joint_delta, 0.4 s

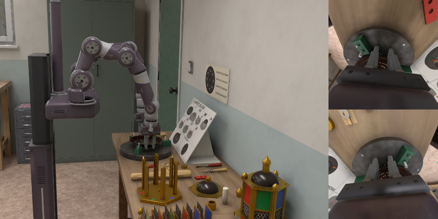R joints 2 18 76 65 27 23 -117, 399 -158 890, 0 18 -98, -100 0 0, 28. L joints -17 43 31 95 54 12 -127, 401 45 892, 0 -18 -98, 100 -2 1, 27. Torso joints 821. Base. Camera 62 -1857 1470, 23 95 -22, 97 -23 3

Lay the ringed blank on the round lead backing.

R495520512475531495480499 L497506533460535509469499 B500500500
